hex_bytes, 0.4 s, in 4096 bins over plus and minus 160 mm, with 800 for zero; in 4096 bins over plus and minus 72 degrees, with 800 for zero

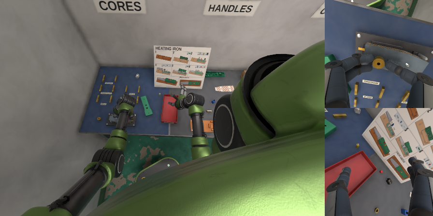R 94 793 497, -15 58 80, 59 -60 54, 126, tips 0 -75 146, 12 74 147, -12 74 147. L -258 898 373, 2 100 0, -100 2 -8, 23, tips 0 21 129, 12 -19 130, -12 -20 130. Base. Head -28 63. Camera 945, 0 89 45, 100 0 0

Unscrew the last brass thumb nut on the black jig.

8008008008008008000008008008008008008008008008008037F77FC7FF8037D2DE38007FC80A800855801800846800800800800800800
